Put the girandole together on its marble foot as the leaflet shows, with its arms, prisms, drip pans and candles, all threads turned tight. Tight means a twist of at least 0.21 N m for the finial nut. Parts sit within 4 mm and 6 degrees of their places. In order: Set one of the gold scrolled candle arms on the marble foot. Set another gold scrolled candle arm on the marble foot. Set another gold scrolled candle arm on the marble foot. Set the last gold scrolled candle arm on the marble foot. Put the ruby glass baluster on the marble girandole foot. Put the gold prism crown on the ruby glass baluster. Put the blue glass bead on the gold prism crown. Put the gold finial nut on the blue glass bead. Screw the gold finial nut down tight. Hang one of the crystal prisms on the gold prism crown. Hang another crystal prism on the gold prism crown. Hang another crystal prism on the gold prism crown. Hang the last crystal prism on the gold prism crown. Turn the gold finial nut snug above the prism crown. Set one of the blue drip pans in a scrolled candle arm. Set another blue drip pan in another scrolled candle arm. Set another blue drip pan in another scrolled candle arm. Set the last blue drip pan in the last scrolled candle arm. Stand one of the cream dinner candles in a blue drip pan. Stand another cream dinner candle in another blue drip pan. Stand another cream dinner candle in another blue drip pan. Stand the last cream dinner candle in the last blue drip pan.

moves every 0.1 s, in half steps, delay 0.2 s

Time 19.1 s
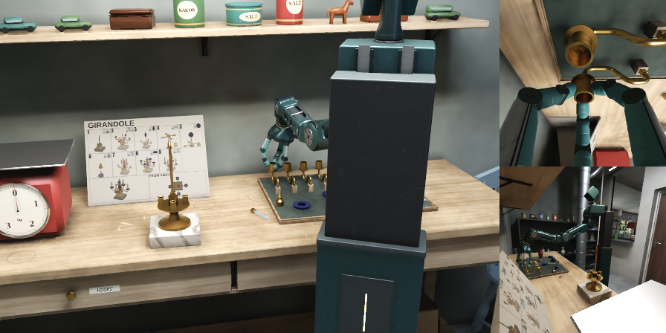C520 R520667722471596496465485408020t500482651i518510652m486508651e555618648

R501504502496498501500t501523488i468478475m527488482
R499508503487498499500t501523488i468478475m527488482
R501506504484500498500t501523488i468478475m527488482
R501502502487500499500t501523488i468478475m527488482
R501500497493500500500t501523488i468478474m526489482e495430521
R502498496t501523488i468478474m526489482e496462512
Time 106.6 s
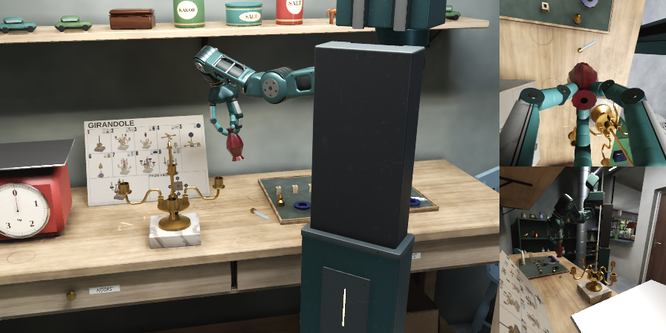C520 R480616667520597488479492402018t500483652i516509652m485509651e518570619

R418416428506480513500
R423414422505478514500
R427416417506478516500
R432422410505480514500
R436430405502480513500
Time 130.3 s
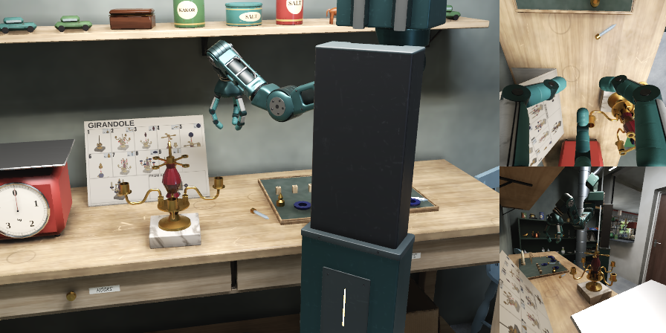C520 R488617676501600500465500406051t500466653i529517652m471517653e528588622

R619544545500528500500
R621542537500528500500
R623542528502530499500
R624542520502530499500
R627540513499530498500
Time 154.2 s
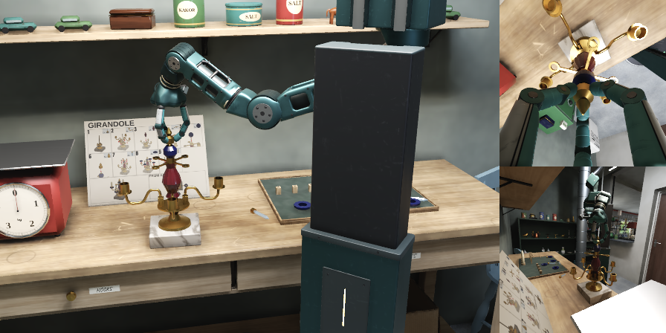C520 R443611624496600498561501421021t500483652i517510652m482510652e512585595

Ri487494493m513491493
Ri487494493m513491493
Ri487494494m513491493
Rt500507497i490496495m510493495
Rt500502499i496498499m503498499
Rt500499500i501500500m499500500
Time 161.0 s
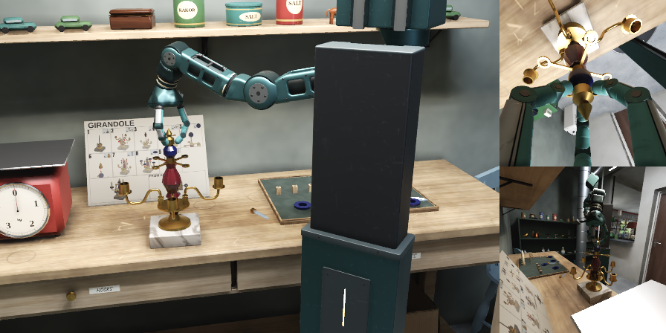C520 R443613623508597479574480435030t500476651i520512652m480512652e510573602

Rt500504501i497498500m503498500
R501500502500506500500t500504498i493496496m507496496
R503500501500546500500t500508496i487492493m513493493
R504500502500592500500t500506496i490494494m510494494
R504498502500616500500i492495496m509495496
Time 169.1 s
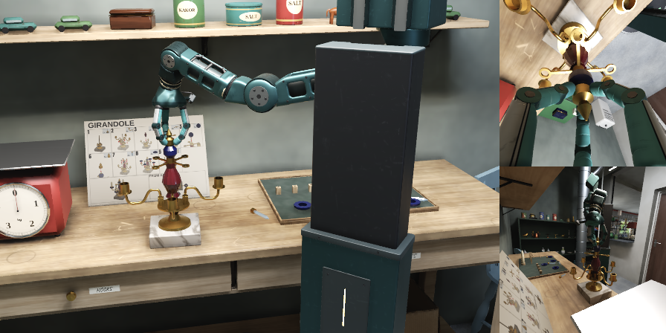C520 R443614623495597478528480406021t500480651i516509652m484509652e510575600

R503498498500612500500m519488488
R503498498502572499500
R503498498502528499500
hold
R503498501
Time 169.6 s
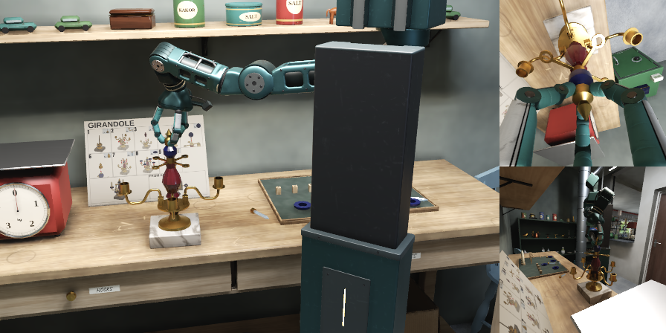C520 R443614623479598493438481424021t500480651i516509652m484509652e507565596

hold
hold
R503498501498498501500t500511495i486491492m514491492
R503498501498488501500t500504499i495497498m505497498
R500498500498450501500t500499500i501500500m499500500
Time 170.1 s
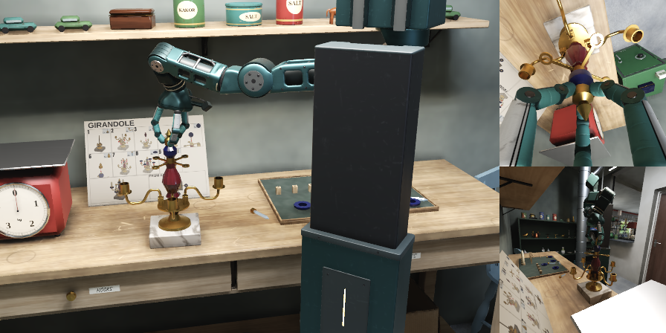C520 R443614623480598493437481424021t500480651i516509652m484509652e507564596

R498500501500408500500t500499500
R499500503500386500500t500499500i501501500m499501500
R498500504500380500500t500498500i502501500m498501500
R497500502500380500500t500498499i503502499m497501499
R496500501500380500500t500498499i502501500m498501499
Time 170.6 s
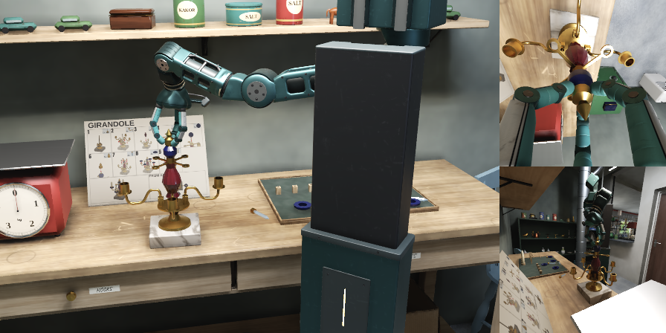C520 R443613623487598482487480403026t500478652i518510652m482510652e509572598

R497500499498378501500t500499500i502501500m497502500
R498498501499388503500t500501501i499500501m501499501
R498500501499432503500t500502501i497498501m503498501
Rt500503501
R500500500500496500500t500504500i497498500m503498500
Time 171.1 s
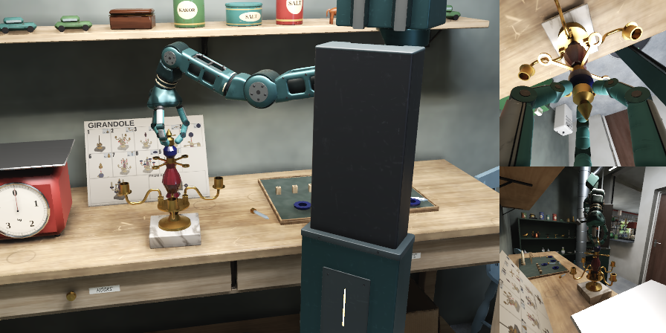C520 R443613623511597480583480448030t500476652i520512652m480512652e510572603

R502500499500506500500t500502499i496498498m504498498
R503500501500546500500t500507496i489493494m511493494
R504500499500592500500t500510495i485491492m515492492
R504498499500616500500t500511495i485491492m515491492
R504498499500620500500t500516492i480488487m521488487
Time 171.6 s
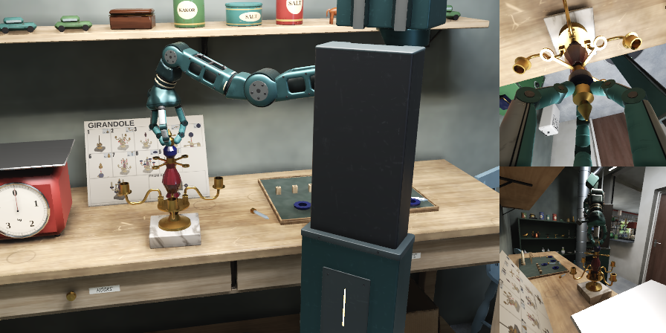C520 R443614623507597478573480434022t500480651i517510652m483510652e510575602

R504498499502622499500t500517491i478487486m522487486
R503498498502620499500
R503496498500620500500m522487485
R503496498500612500500t500513494i483490490m517490490
R503496498500570500500t500505498i494496497m506496497
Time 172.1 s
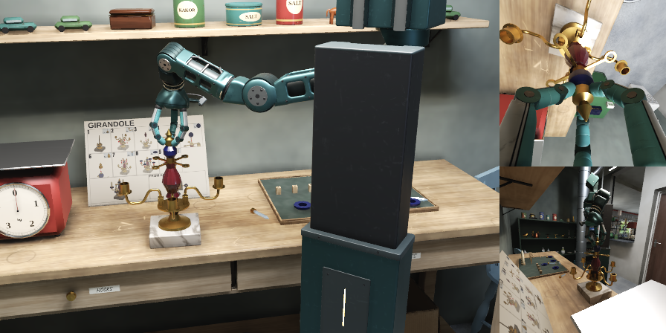C520 R443614623486597483485481403021t500480651i516509651m484509651e509573598

R502498499500516500500t500499500i501500500m499500500
R501498502500456500500t500499500
R501498502500410500500t500499500i501501500m499501500
R499500503500386500500t500498500i502501500m498501500
R497500502500380500500
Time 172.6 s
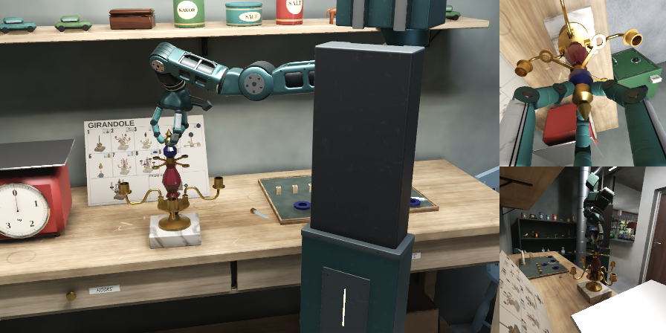C520 R443614623480597489449481416025t500478651i518510652m483510652e507568597

R497500502500378500500t500498499
R497500502500378500500t500499500i502501500m498501500
R497500499500378500500i503502500m497502500
R497500499500388500500t500500502i499499501m502499501
R498500501501432502500t500502501i497498500
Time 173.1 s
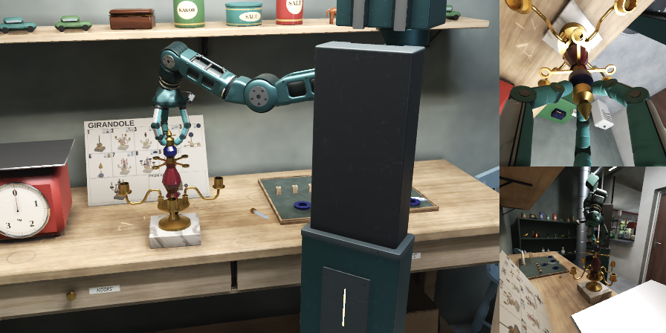C520 R443614623503597478559480421030t500476651i520512652m480512652e510574602

Rt500504500i496498500m504498500
R501500502498496501500t500505500i497498500m503498500
R500498500498506501500t500505498i493496497m508495496
R503500501500548500500t500510495i485491492m516491491
R504500499500592500500
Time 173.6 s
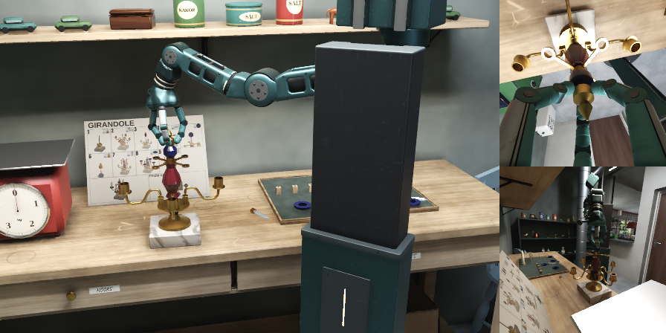C520 R443614624511597481586481452025t500479652i519511653m482510653e510572603

R504498499500616500500
R504498499500620500500t500512494i484490491m517490490
R503498498500622500500t500515492i480489488m521488487
R503498498500622500500t500516492i479488487m522487486
R503498498499620498500t500516492
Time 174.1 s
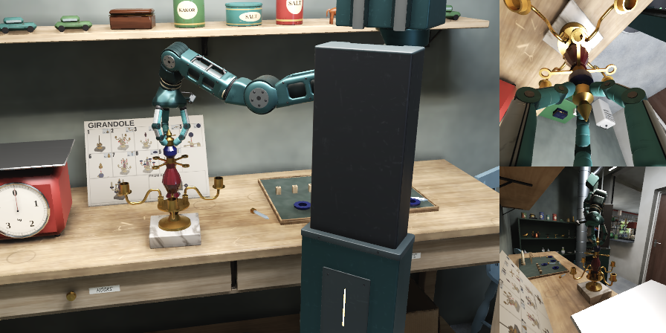C520 R443614624494597478528480406021t500480651i517510651m484509652e510576599

R503498498499612498500t500517491i478487486m523486485
R503496498502572499500
hold
R503496501500504500500t500511495i485491491m516490490
Ri485491492m516490491
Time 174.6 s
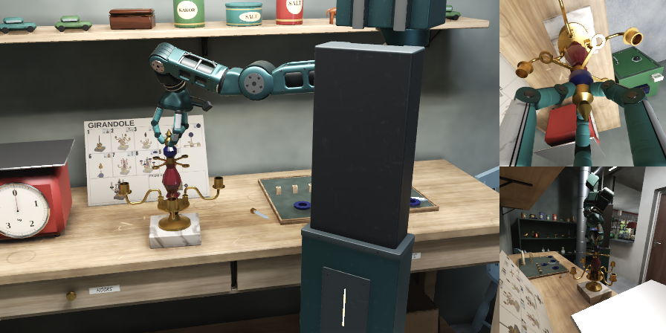C520 R443614623479598492439481423020t500481651i516509651m484509652e507566596

hold
Rt500510496i487492493m513492493
R503498501500498500500t500503499i496497498m505497498
R502498499500488500500t500499500i501500500m499500500
R500498500498450501500
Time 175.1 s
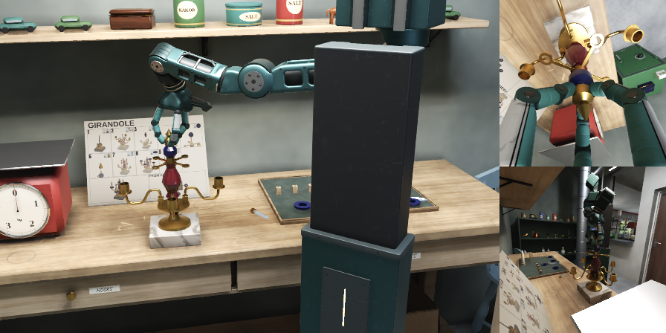C520 R443614623479598493437481424021t500480651i516510651m484509652e507565596

R499500503498410501500t500499499i501501499m499501499
R498500504500386500500t500499499i502501499m498501499
R497500502500380500500t500498500i502501500
R497500502500378500500t500498500m498501500
R498502501500380500500t500499501i502501501m497502501
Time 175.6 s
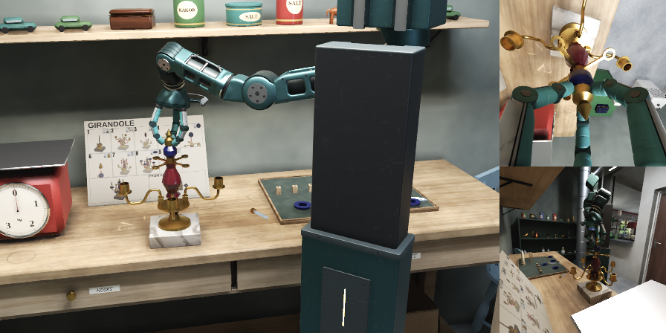C520 R443613624489597481498480402027t500477651i519511651m481511652e509573598

R497500499500380500500
R497498499500388500500t500500501i499500501m501499501
R498498501499430503500t500503501i497498501m504498501
Rt500504500m504497500
Rt500505500i496498500
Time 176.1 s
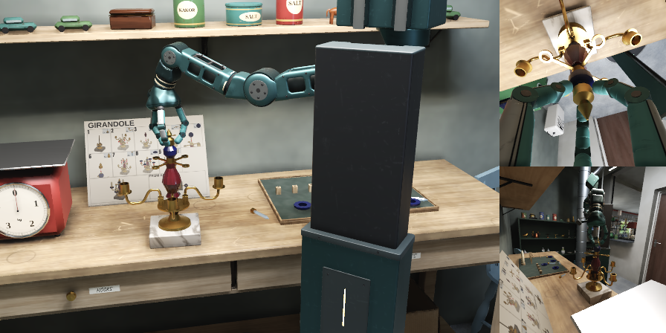C520 R442614623511597480583480449031t500476652i520512652m479512653e510572602

R502500499500506500500t500504498i493496496m507496496
R502500499500546500500t500507496i488493493m512493493
R504500499500592500500m511493494
R504498499500618500500t500508496i488493494m512493494
R503498498502622499500t500513494i482490490m518490490
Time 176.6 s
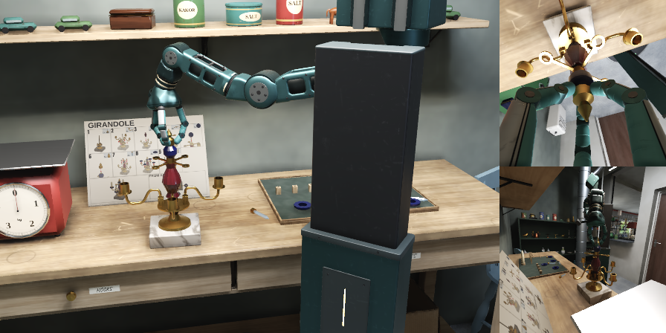C520 R443614624507597478573480435022t500480651i517510652m483510652e510573603

R503498498502620499500t500518491i477487485m523486485
R503498498500620500500t500519490i475486484m524486484
R502496496500620500500t500518491
R502496496500612500500t500514493i482489489m519489489
R501496497502570499500t500505498i494496497m507496497
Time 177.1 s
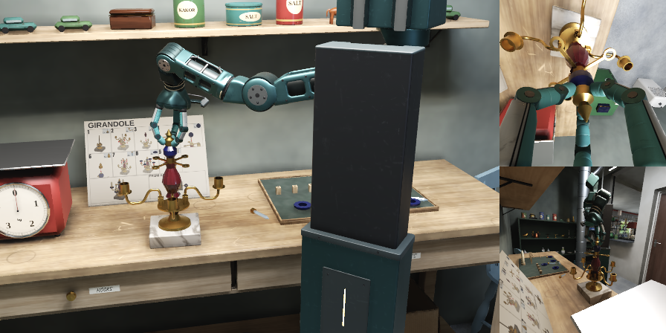C520 R443614624482597486465480408021t500481651i516510651m484509651e508571597

R502496499500516500500t500499500i501500500m499500500
R500498500498456501500t500499500m499501500
R498500501497410499500t500499500i501501500m499501500
R498500504500386500500t500499500i502501500m498501500
R497500502500380500500t500499500
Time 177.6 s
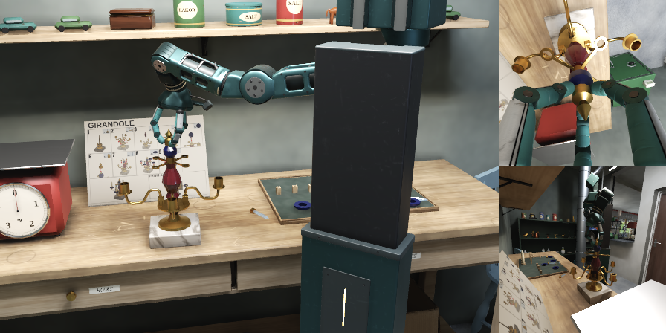C520 R443614623483597485466480408026t500478652i518510652m482510652e508571597

R497500502500378500500t500499499
R497500499500378500500t500499500i502501500m497501500
R498500501501380502500t500499500
R498500501501390502500t500500501i499499500m502499500
R498500501501432502500t500503501i497498501
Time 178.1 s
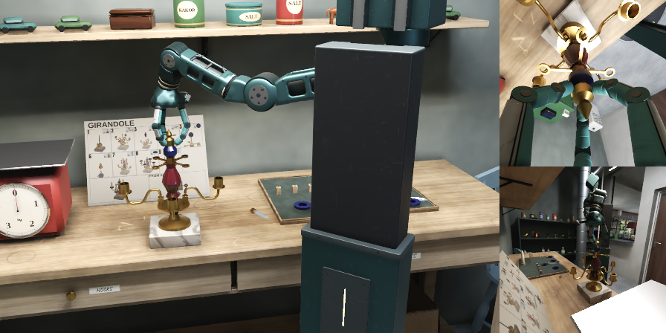C520 R443614623503597477559480422030t500476651i520512652m480512652e510574601

R500500500500476500500m504498501
R500500500500496500500t500504500i497498500m503498500
R500498500500506500500t500505498i493496497m507496497
R503500501500546500500t500509495i486492492m513493492
R504500499500592500500t500510495i485492492m513492492
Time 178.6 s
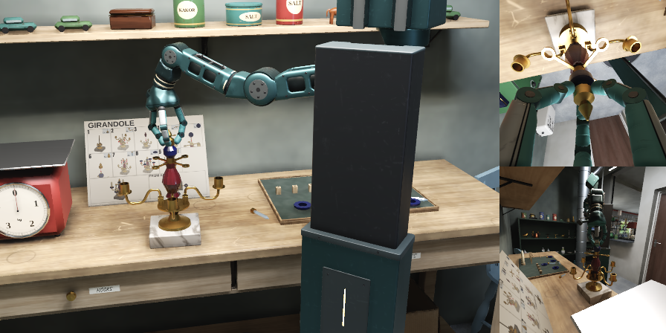C520 R442614624512597481585480452025t500479653i519511653m483510653e510571603

R504498499500616500500
R506498498500622500500t500512494i483490490m517490490
R505498497500622500500t500515493i479488488m520488488
R504498495500622500500t500517491i477487485m523487485
R502496496502620499500t500517491i477487485
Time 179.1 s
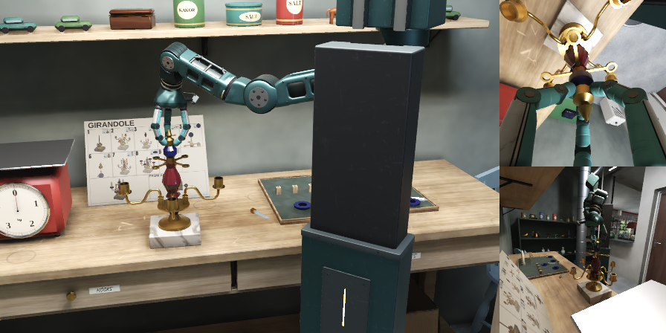C520 R443614624492597479517480404021t500481651i517510651m484509651e510576600

R502496496502612499500
R502496496500570500500i477487485m524486484
R501496497500528500500
Rt500515492i479488487m521488486
Rt500512495i483491491m517490490
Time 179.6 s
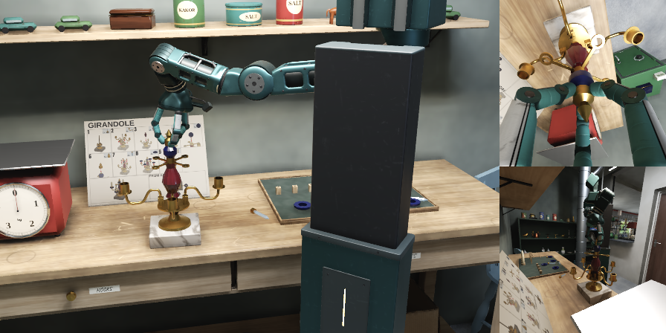C520 R443614624479598493438481424021t500481651i517510651m484509651e507566596

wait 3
R501494497
Rt500511495i484491491m516491491
Rt500512494i483491490m517490490
Rt500514493i481489489m519489489
Rt500516492i479488487m521488487
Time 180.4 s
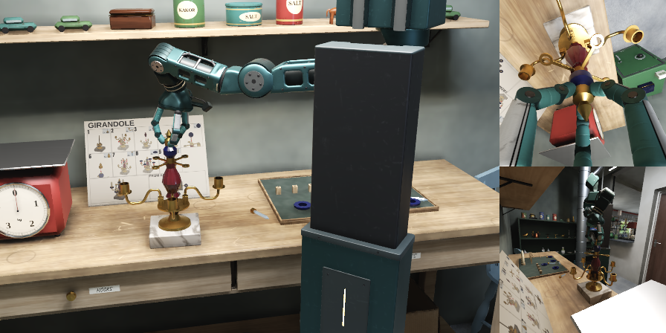C520 R443614624480598493437481424021t500481651i517510651m484509651e507565596

Rt500508496i489494494m511494494
R501496497500496500500t500499500i500500501m501500500
R499496498498470501500t500499500i501500500m499500500
R497496499498428501500t500499500i501501500m499501500
R498500501500396500500t500500499i502501499m498501499
R497502502500382500500t500499499i503501499m498501499
R497504502500380500500i502501500m498501500
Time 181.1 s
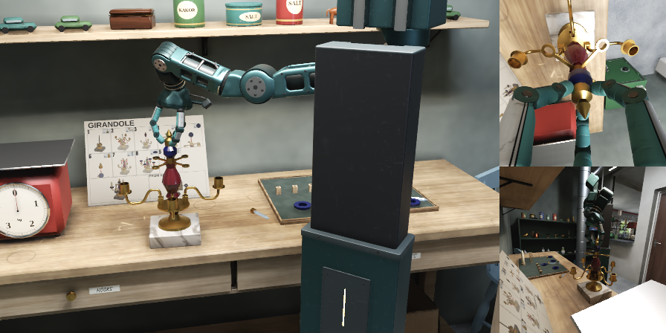C520 R443613623485597484477480405027t500477652i518511652m482510652e508571597

R498502501500380500500
R500500500500380500500i501501500m498501500
R498498501500380500500m498501500
R498498501499408503500t500502501i497499501m502499501
R498500501499456503500i498499501m502499501
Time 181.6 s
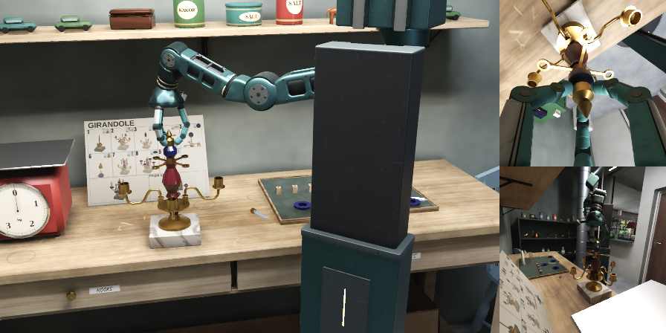C520 R442613623508597479574480436031t500476651i521512651m479512651e510572602

Rt500503501i500500501m503498501
R500500500500498500500t500504500i502501500m503498500
R503500501500524500500t500505498i490495496m508495496
R506500501500572500500t500511494i482490491m515491491
R506500498500608500500t500508496i486492494m511494494
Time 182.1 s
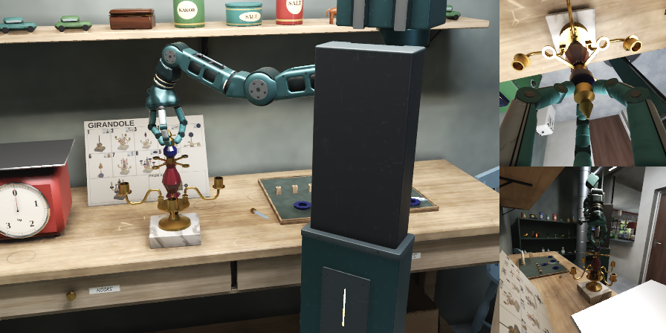C520 R442613623511597480585480451026t500479652i521512653m483510652e510571603

R506498498500620500500t500510495i486492493m512493493
R505498497500620500500t500512494i484490491m515491491
R504498495500620500500t500514493i481489489m518489489
R504498495499620498500t500517492i478487487m521487487
R503498493499620498500t500519490i475485484m524485483
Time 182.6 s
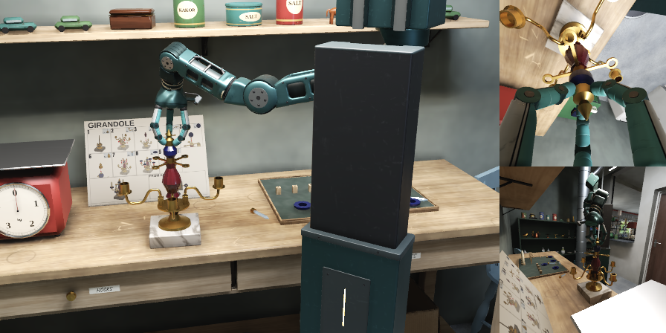C520 R443614624487597481496480402022t500481651i517510651m484509651e509575598

R503498493502594499500t500510495i487492493m513492493
Rt500499500i500500501m500500501
R501498497500484500500i501501500m499501500
R499498498497428499500t500499500i502501500m499501500
R498500501497396499500t500499499i502501499m499501499
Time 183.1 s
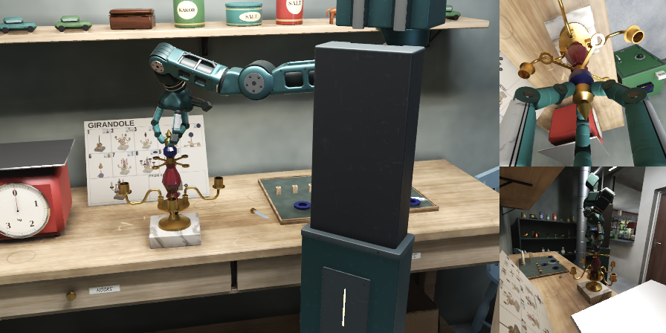C520 R443614623480598491444481420025t500478651i518510652m483510652e507567596

R497500502500382500500t500499499i502501500m499501499
R497500502500378500500
R497500502500378500500
R496500501500380500500
R497500499501380502500
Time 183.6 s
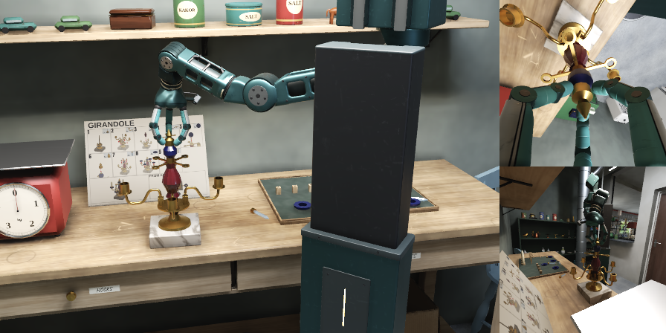C520 R443614623499597477540480411029t500476651i520512651m481511651e510575600

R498498501499408503500t500501502i498499501m502499501
R499500503498456501500
Rt500502501i502501500m502499501
R500500500500498500500t500502500i499500499m499500500
R502500499500524500500t500506497i491495496m507496496
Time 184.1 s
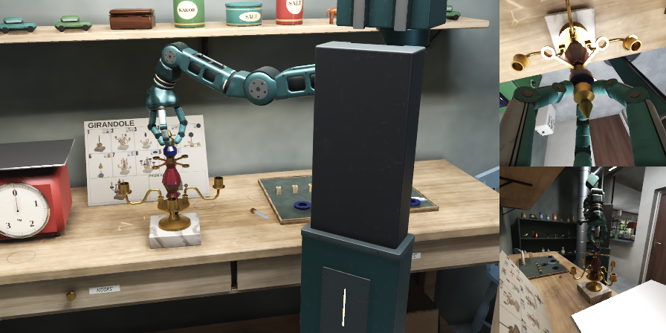C520 R442614623512597480585480452027t500478652i520512653m482510652e510571603

R504500499500572500500t500513494i481489491m517490491
R504500499500608500500t500516492i477487488m521488488
R504500499502620499500t500518491i476486486m523487486
R503498498502620499500t500520490i475485484m524486484
R505498497500620500500t500522488i473484482m526485482
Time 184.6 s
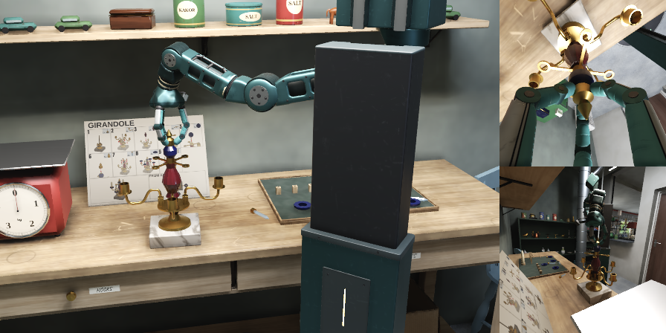C520 R443614623500597477548480415021t500480651i517510651m485509651e510575601

R505498497500622500500t500521489i474485483m525485483
R504498495500622500500i475485484m524485483
R504498495502594499500t500520490
R502498496500546500500
R503498498i476486485m524485484
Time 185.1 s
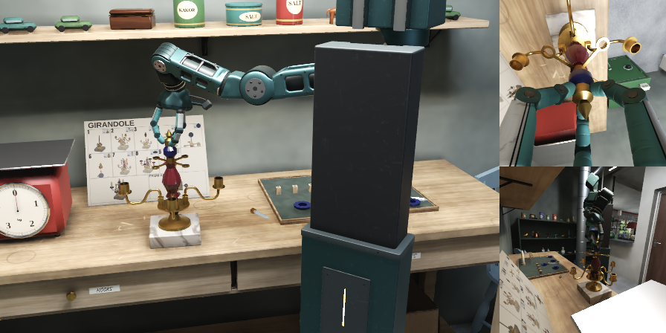C520 R443614623480597490446481418020t500480651i516509651m485509651e508569597

Rm523485484
hold
Rt500519490m523485484
R503498498500500500500i477486485m523485484
Ri477486485m523485484
Ri477486485m523485484
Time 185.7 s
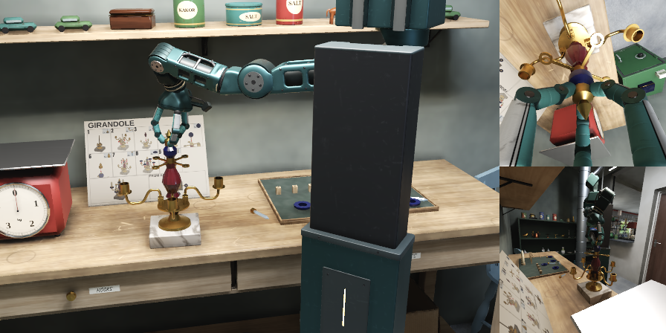C520 R443614624479598493437481425020t500481651i516510651m485509651e507565596

Ri477486485m523485484
Rt500512495i485491492m514490492
R503498498498496501500t500502499i497498499m503498499
R501498497498476501500t500499500i501500500m499500500
R499500498498434501500t500499500i501501500m499500500
R498500501498398501500t500499499i501501499m499501499
R497500502498382501500t500499499i502501499m499501499
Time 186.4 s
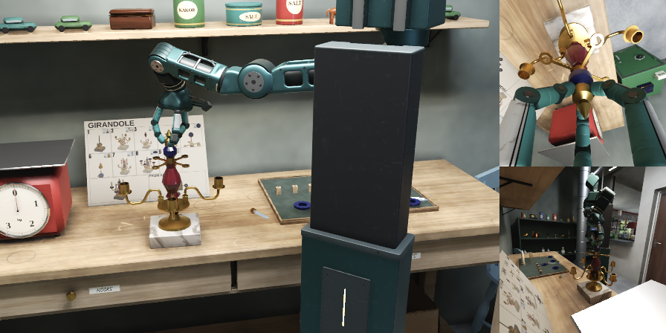C520 R443614623480598490446481418024t500478652i518510652m483510652e507568596

R494500502500380500500t500499499i502501500
R496500501501378502500
R498500501501380502500m499501500
R498500501500380500500t500500501i501501501m498501501
R497498502500398500500i499499501m501499501
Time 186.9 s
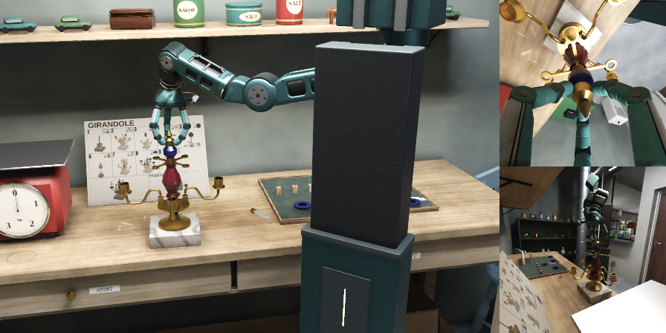C520 R442614623497597478536480409028t500476651i520511651m482511651e510575600

R498498501499444503500t500502501i498499501m502499501
Rt500503501i497498501m503498501
R500502500500498500500t500503501i501500500
R500500500500518500500t500501500i496498499m503498499
R503500501500562500500t500509495i485491492m513492492
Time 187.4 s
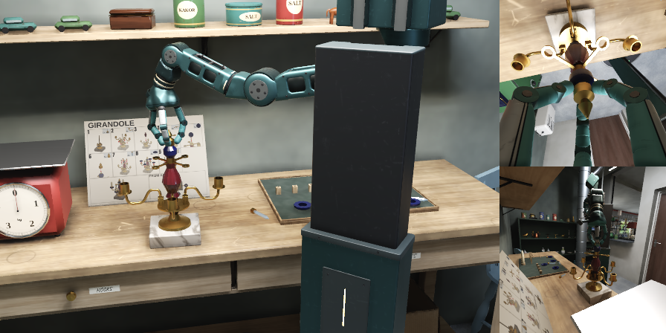C520 R442614623511597481586481452027t500478652i520511653m482510652e510572603

R504500499500602500500t500513493i480489489m517490489
R504500499500618500500t500511495i485491492m515492492
R504498499500620500500t500512494i484491491m516491491
R503498498500622500500t500516493i480488489m520488488
R505498497502622499500t500518492i478487487m522487486
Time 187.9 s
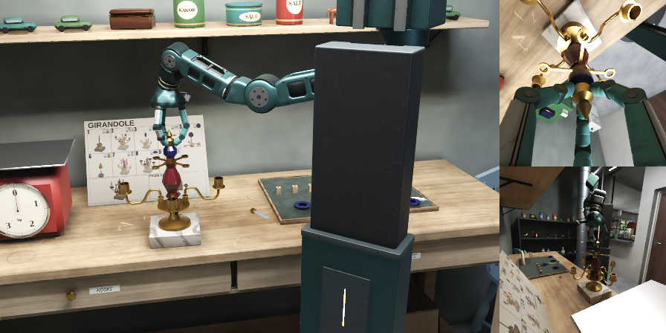C520 R443614623498597477543480412021t500480651i517510652m485509651e510576600

R504498495500620500500t500518491i477487486m523486485
R504498495500602500500t500511495i486492492m514491492
R505498497499554498500t500502499i498499499m503498499
R503498498499496498500t500499500i501501500m499500500
R502498499497438499500t500499500i501501500m499501500
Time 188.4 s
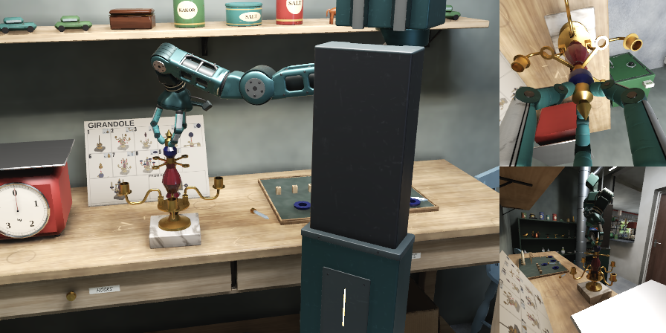C520 R442614623479597491444481420021t500480651i516509651m485509651e507568596

R500500500498400501500t500498500i502501500m499501499
R497500502500382500500t500498499i502501500m499501499
R497500502500378500500i502501500m499501499
R495500503500380500500
R497500502501380502500t500500501i502501500m497502500
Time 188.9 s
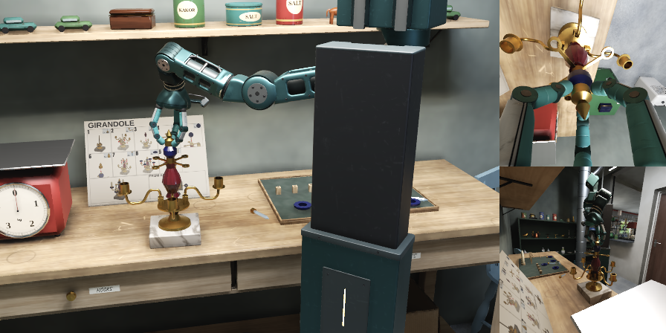C520 R443614623488597481493480402028t500476652i519511652m482510652e509573598

R497498499499380503500t500499501i503501500m496502501
R498500501498398501500t500501501i497498500m502499501
R498500501500444500500t500504501i497498501m502499501
Rm503498501
R500500500t500505500i501501500m503498500
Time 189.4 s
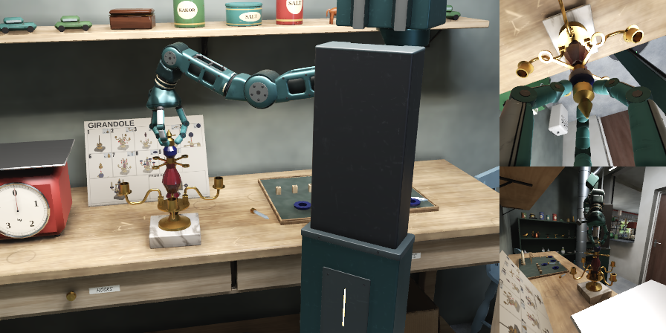C520 R442614623511597480582480446032t500475652i521512652m479512652e510572603

R500500500500518500500t500503498i494496497m505497498
R503500501500562500500t500507496i487493494m510494494
R504500499500600500500t500506497i489494495m508495495
R504498499501618502500t500507497i489494495m510494495
R504498499501620502500t500511495i485491492m514492492
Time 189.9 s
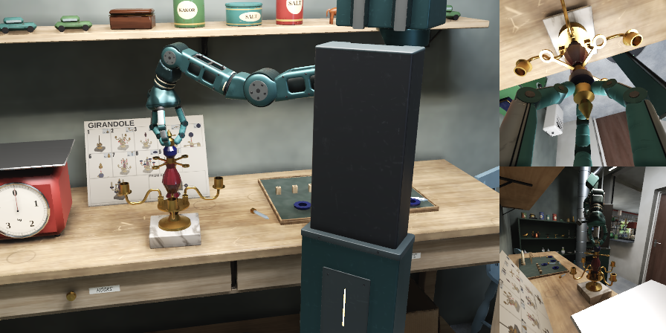C520 R443614623506597478568480430022t500480652i518510652m484509651e510574601

R505498497500622500500t500514493i482489490m517490490
R504498495499622498500t500516492i480488488m519489488
R504498495500620500500t500518491i478487486m521488486
R504498495502600499500
R504496495502558499500
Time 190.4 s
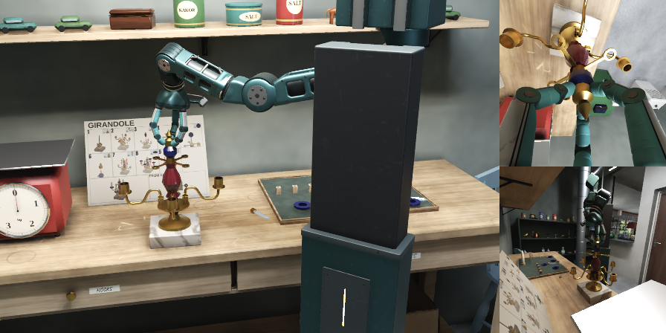C520 R443614623484597483478480404021t500480651i517510651m485509651e509573597

Rm521487486
hold
hold
R503498498498496501500t500511495i486492493m513492493
R503498498498486501500t500502499i498499499m502498499
